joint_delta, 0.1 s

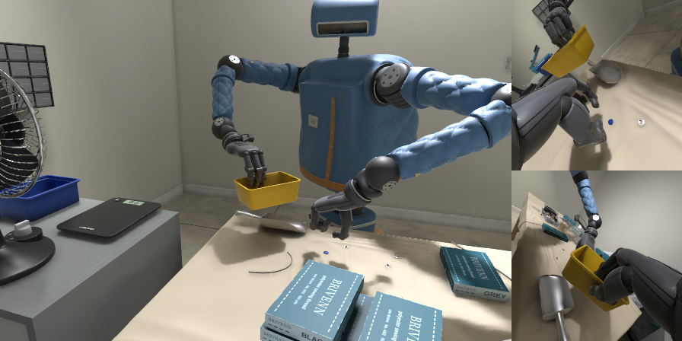R joints 110 3 -134 84 -137 -26 -126, 472 140 141, -4 43 -90, -8 90 44, 0, tips 17 38 123, 24 54 124, 6 53 123, -13 51 120. L joints 36 88 -60 115 112 -32 -57, 388 355 52, 4 -6 -100, -50 86 -7, 10, tips 17 -27 107, 26 -65 108, 6 -44 74, -13 -40 67. Torso joints 302. Camera 896 964 443, -43 -86 -28, -89 45 1

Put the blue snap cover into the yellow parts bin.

Rt502517494i499490496m500497499r500498499 L499498499499497501502501t500500500i500499501m500500501r500500500
